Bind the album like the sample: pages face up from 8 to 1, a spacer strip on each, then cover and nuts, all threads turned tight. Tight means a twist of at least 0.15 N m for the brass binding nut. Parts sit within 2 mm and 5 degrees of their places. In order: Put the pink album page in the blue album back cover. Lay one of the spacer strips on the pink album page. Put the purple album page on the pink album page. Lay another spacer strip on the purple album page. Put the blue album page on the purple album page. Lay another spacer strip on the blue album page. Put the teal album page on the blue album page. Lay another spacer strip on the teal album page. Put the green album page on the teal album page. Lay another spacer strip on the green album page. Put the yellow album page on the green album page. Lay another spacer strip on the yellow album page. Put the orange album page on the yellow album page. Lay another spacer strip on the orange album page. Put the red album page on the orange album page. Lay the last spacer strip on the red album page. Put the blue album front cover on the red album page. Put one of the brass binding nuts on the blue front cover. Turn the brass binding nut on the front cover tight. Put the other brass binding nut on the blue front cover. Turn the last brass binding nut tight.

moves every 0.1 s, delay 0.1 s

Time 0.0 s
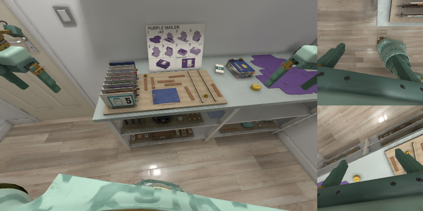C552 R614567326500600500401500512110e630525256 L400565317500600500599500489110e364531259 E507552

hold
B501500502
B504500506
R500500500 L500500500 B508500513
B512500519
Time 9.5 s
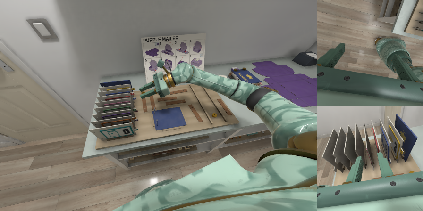C551 R476593339411542484480496598029e591573315 L388565269505600509599494511110e368527197 E479551

R494521498 L555499529510526496500
R496514499 L555499530510526496500
L554498530510526496500
L555498529510527496500
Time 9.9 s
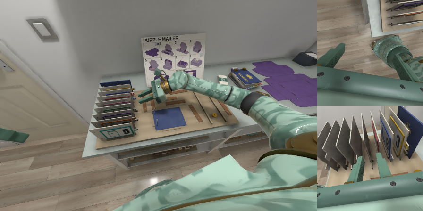C551 R474600339411542483480496598029e588577315 L410565282514597518596491473110e368520209 E479551

R501499499 L555498529510527496500
L555498529511526495500e509490541
L555498529511526495500e510492541
L555498528511526495500
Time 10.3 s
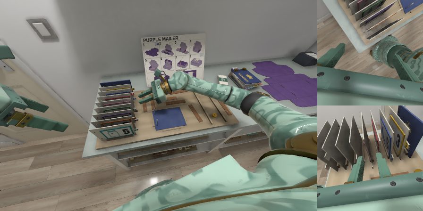C551 R474600339411542484480496598029e588577315 L433565294527593524579493439110e371516227 E479551

L552498526510524496500
R500500500 L547498524509522496500
L536498518507517497500
L524499511505511498500
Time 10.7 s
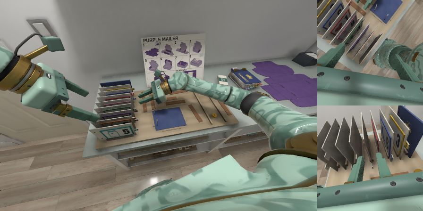C551 R474600339411542484480496598029e588577315 L451564304538589524556499417110e377516243 E479551

L511499505
hold
L500499500
hold
R500500499500500500492
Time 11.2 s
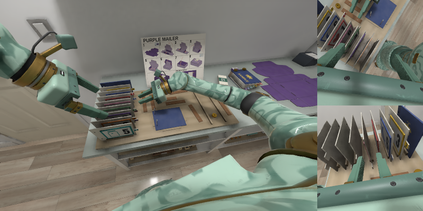C551 R474600339411542484480496598029e588577315 L454564305540588524552500415110e378517245 E479551

R498500498
R495501497
R489504495
R485506493
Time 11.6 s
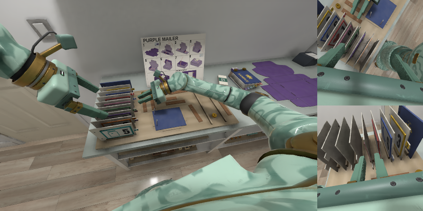C551 R473601338411542484480496598021e587578315 L454564305540588525552500415110e378517245 E479551

R481508492
R479509493
R480509495
R482508496
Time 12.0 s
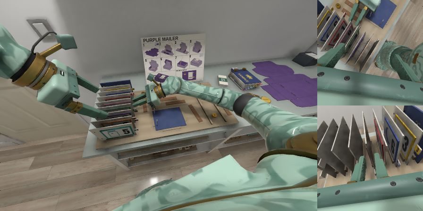C551 R464604335411542483480496598021e580580316 L454564305540588525552500415110e378517245 E479551

R487506497
R492504498
R496502499
hold
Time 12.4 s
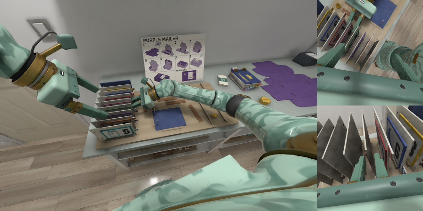C551 R460607334411542484480496598021e577582316 L454564305540588525552500415110e378517245 E479551

hold
hold
R501499499500500500479
hold
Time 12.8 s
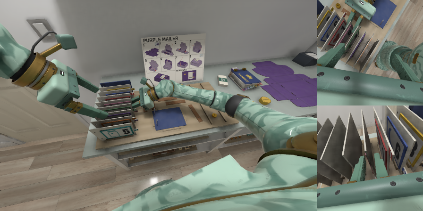C551 R459607334411542484480496598005e577582316 L454564305540588525552500415110e378517245 E479551

hold
hold
R501497500
R503492500
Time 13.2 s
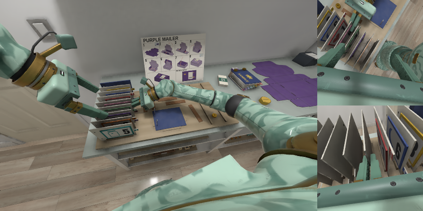C551 R460606334411543483479496598005e577582316 L454564305540588525552500415110e378517245 E479551

R508483502
R516473503
R525465505500501501500
R534463506
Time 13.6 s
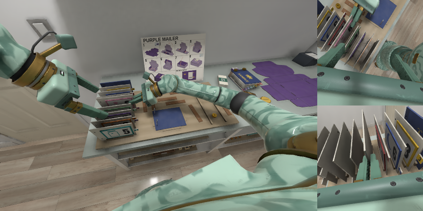C551 R466597335411542484481496598005e583577317 L454564305540588525552500415110e378517245 E479551

R542466507
R548472508
R553481509
R556491510
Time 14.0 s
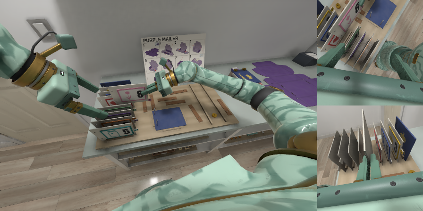C551 R485586339411542484481496598005e598569313 L454564305540588525552500415110e378517245 E479551

R553498508496500499500
R547502504489500497500
R537505499480500495500
R528508494472501493500
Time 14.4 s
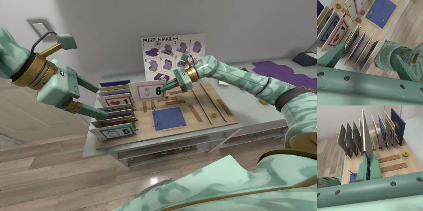C551 R504586341412543478482512598005e609563307 L454564305540588525552500415110e378517245 E479551

R521510490467502492500
R518510489464503491500
R517510489463502491500
R517509489463502491500
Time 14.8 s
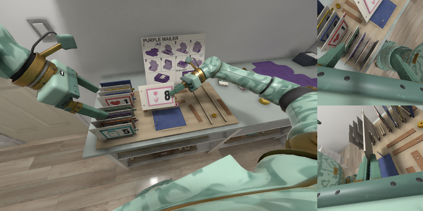C551 R513590338417539461490559580005e609563307 L454564305540588525552500415110e378517245 E479551

R517509488463502491500
R517508489463503491500
R516508489464503491500
R516508490465502492500
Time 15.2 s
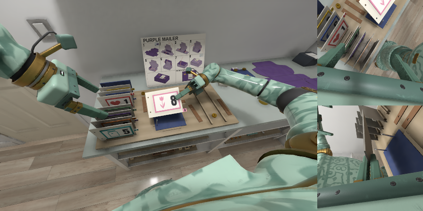C551 R520593333420526447504592539005e609565307 L454564305540588525552500415110e378517245 E479551

R514509491469502493500
R511511494476501494500
R507510496485501496500
R503509497493500498500
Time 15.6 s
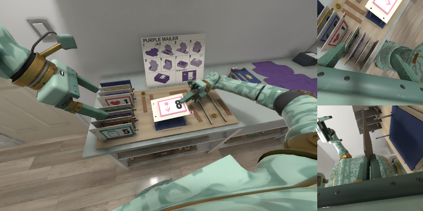C551 R524597331420513441513599505005e608567306 L454564305540588525552500415110e378517245 E479551

R501506498
hold
R500500500
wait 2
R500501501499500500500
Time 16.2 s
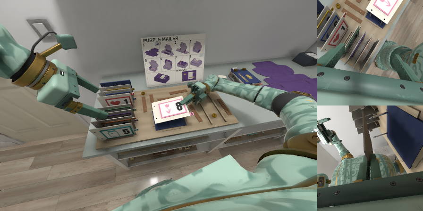C551 R525599331420513441514599503005e607568306 L454564305540588525552500415110e378517245 E479551

R500504501498500500500
R501506501
R501507501499499500500
R500509500
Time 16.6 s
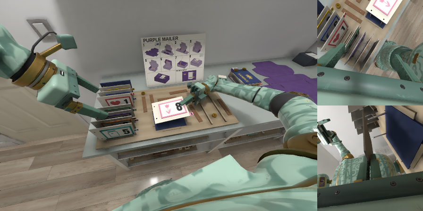C551 R525601331420512440514599501005e606569307 L454564305540588525552500415110e378517245 E479551

R499511500500500498500
R499515499501500495500
R498517499502500493500
R498516500502500492500
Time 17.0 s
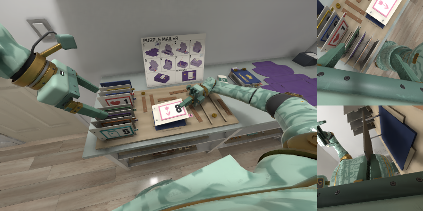C551 R525606331422515440518598502005e604571307 L454564305540588525552500415110e378517245 E479551

R499512500501500494500
R500506499
R500502499
hold
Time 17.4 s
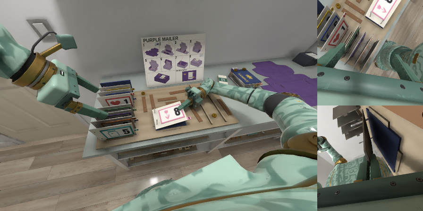C551 R524611331423522440525597503005e604571308 L454564305540588525552500415110e378517245 E479551

hold
R500499500500500500512
hold
hold
hold
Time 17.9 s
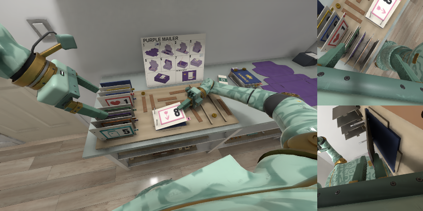C551 R524611331423522440525597503017e604571308 L454564305540588525552500415110e378517245 E479551

R501501499500500498500
R503504500501500494500
R507507501502500489500
R512510502503500484500
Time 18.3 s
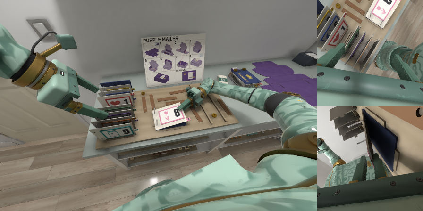C551 R525612331425529440533594504017e605570308 L454564305540588525552500415110e378517245 E479551

R518510503504500484500
R524506504503500487500
R525499505502500491500
R524491504502500493500
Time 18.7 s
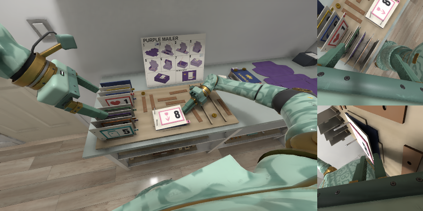C551 R534615333432545442550586508017e608565307 L454564305540588525552500415110e378517245 E479551

R520488503505500489500
R516490501508500482500
R512494499511501475500
R511500498515501470500
